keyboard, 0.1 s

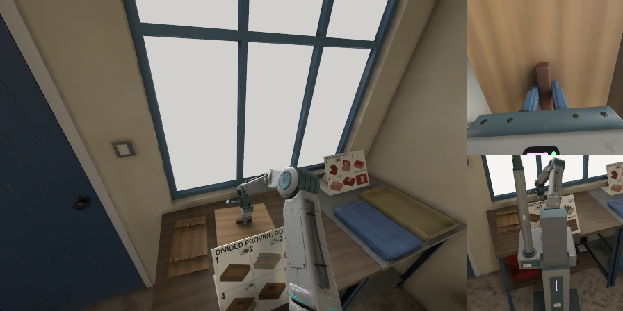R 61 745 615, 0 100 0, -17 0 99, 22. Base. Camera 1632, 0 47 88, 100 0 0

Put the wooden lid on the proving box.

> z38
